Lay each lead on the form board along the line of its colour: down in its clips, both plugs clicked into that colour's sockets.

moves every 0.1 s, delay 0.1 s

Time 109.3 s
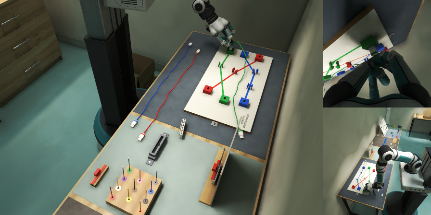C547 R585682534566567468563426476021t500529598i508501644m506488615r495488615l491501644e539538554

hold
R499499500
hold
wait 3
Ri508495501l493495501
Ri511494502l490494502
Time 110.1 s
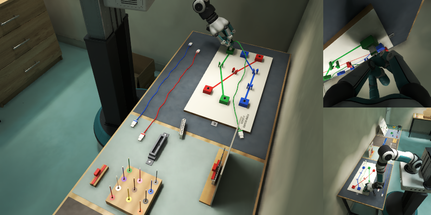C547 R585682534566568468563426476021t500529598i508500644m506488615r495488615l491500644e539538554

Ri512494502l489494502
Ri510496503l487493503
Rl487491503
Rl489494503
Rl498499501
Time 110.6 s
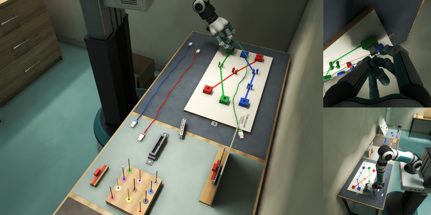C547 R585682535566568468563427476021t500529598i521494647m506488615r495488615l475490647e539538554

Rl503502500
R499499499l505503499
hold
hold
R492487501
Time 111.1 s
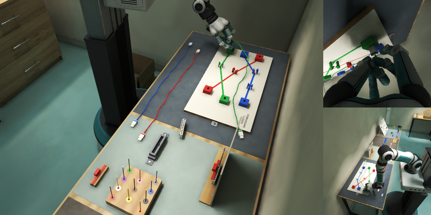C547 R585682534566568468563427476021t500529598i521493647m506488615r495488615l478493647e539538553

R485476500
R485473486501497503500
R489477468502495507500
R493482454501493509500
R496487449500492509500
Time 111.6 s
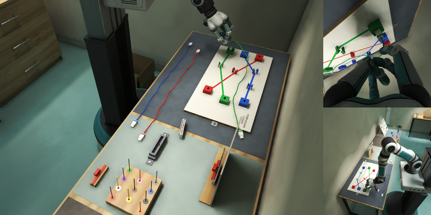C547 R579670523562574473571433480021t500529598i521493647m506488615r495488615l478493647e530523540

R497491448499491509500
R496494448497490510500
R496497448496488510500
R496498448495487510500
R496498447493485511500
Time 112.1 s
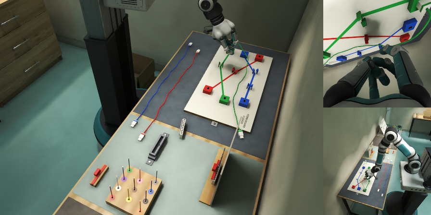C547 R578668495552583481584447500021t500529598i521493647m506488615r495488615l478493647e520518517

R496499448491484511500
R497499448489483512500
R497499449487481513500
R497499449487480514500
R496499449488480515500
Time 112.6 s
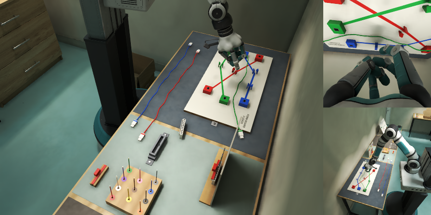C547 R576668469540589479588468535021t500529598i521493647m506488615r495488615l478493647e516519506

R496500450489480514500
R496500451490481514500
R496500449492480515500
R496501448493479515500
R495504448493477516500
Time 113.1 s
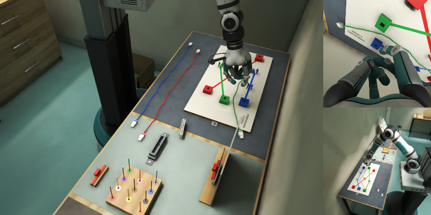C547 R574670439522594475569503572021t500529598i521493647m506488615r495488615l478493647e516527493

R494505450492477517500
R494505453491479517500
R495506456491480518500
R495509458490481519500
R496512460490482519500
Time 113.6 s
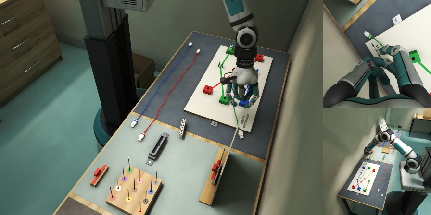C547 R571674413502594465530532590021t500529598i521493647m506488615r495488615l478493647e519542484

R497520470493488513500
R498527482496494506500
R499521493498498502500
R500508499
hold
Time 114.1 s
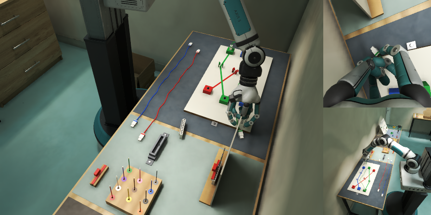C547 R570684403494591459514541590021t500529598i521493647m506488615r495488615l478493647e522555480

hold
hold
hold
R500499502
hold
hold
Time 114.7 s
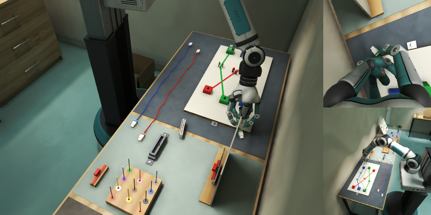C547 R570684403495591459515541590021t500529598i521493647m506488615r495488615l478493647e522555480

hold
R503508495505504500500
R507516492509507499500
R505520494507505499500
R502517498503502500500
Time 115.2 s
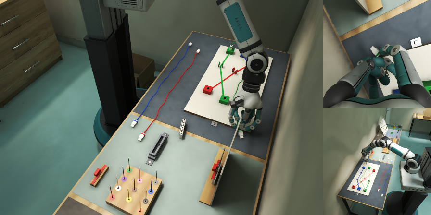C547 R572690401493594468521533592021t500529598i521493647m506488615r495488615l478493647e523564477

R499512500
R499508501
hold
hold
R500499501
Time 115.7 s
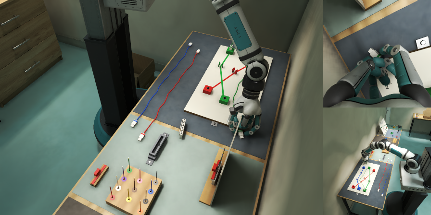C547 R572694401492595468521533592021t500529598i521493647m506488615r495488615l478493647e523569477

hold
Ri490503500l510503500
Ri484505494l516505494
Ri482505492l517506493
Ri480506487l519507488
Ri479504486l520506486
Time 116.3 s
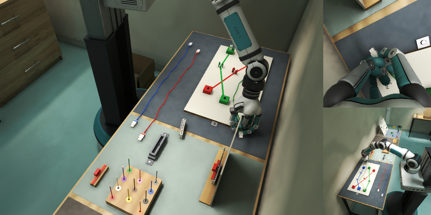C547 R572694401492595468521533592021t500529598i513498645m506488615r495488615l486496646e523569477

Ri479501486
Ri480499487l520504487
R499499501
Rl520504487
hold
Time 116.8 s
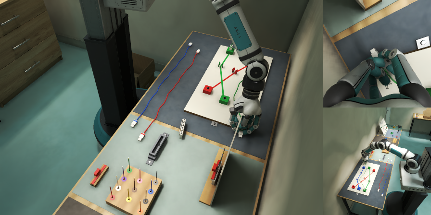C547 R572694401492595468521533592021t500529598i512501644m506488615r495488615l486498645e523569477

hold
R499488501498507492500
R499477502497514485500
R498471503497517483500
R497473506498517483500
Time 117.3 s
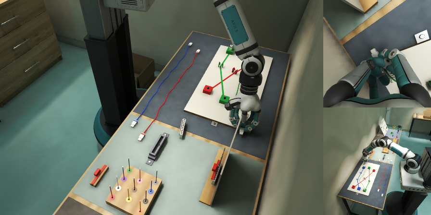C547 R572687402503594466542530586021t500529598i512501644m506488615r495488615l486498645e520557477

R497474508499517483500
R496476510500517483500
R495478513501516482500
R495479516502516482500
R495479517503516482500
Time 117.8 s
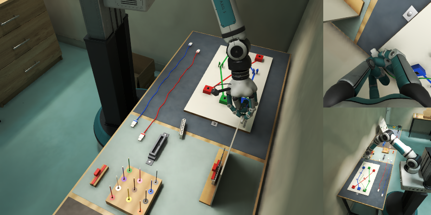C547 R571674407522590462574510567021t500529598i512501644m506488615r495488615l486498645e514540481

R495480517504516482500
R494482518504515483500
R493485521505515483500
R494488524507515482500
R494491525508514482500
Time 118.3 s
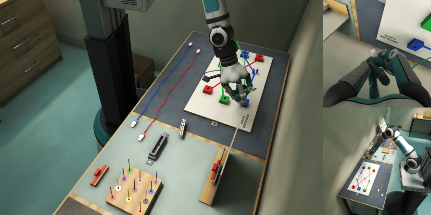C547 R569666416538584460588481545021t500529598i512501644m506488615r495488615l486498645e509530484

R494494525509514483500
R493497524510514483500
R493501524511514483500
R493503524512514484500
R493504524512513484500
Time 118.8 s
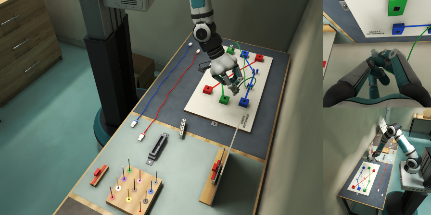C547 R566664429554576463584447514021t500529598i512501644m506488615r495488615l486498645e505524486

R493505523513513484500
R493507522514513485500
R493509520514512486500
R494516515511509489500
R496523508507507492500
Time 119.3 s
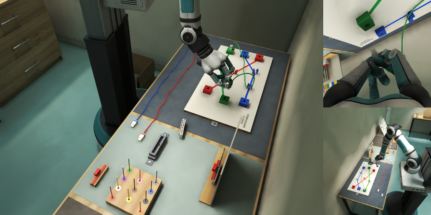C547 R563668441565568467566428479021t500529598i512501644m506488615r495488615l486498645e505527484

R498527503504504495500
R498527502
R499516501
hold
R499499500
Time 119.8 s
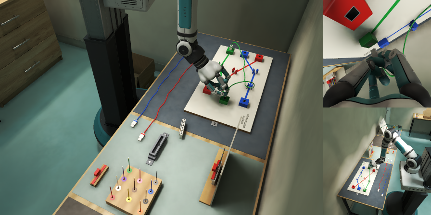C547 R562680442567566467560425472021t500529598i512501644m506488615r495488615l486498645e509538478

hold
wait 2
R499502502500500502500
R499506503500501503500
R499507502
R499506501
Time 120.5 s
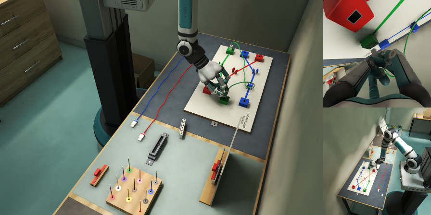C547 R562682443565568467562427472021t500529598i512501644m506488615r495488615l486498645e510539478

R499504501
R499503501
R500502500
R501500499
R502500499
